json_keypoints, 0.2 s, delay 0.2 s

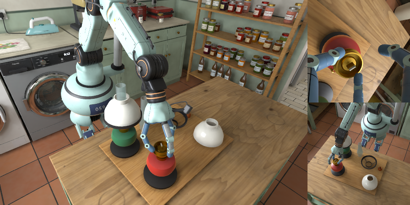R 641 -66 168, 43 -13 -89, 16 -96 21, 63, tips 0 -36 148, 40 23 147, -32 17 147. Base. Camera 931 -365 633, -62 53 -58, 63 77 4
{"arm": {"points": [588.8, -50.6, 275.3, 634.2, -26.0, 159.4, 647.2, -105.7, 177.0], "thumb": [0.0, -35.6, 147.5], "index": [39.8, 22.9, 146.8], "middle": [-32.2, 17.2, 147.3]}, "base": [0.0, 0.0, 0.000]}

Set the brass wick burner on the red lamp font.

{"arm": {"points": [590.9, -50.6, 278.5, 631.9, -25.3, 161.1, 647.4, -104.0, 178.2], "thumb": [0.0, -35.7, 147.5], "index": [39.8, 23.1, 146.8], "middle": [-32.0, 17.2, 147.3]}}
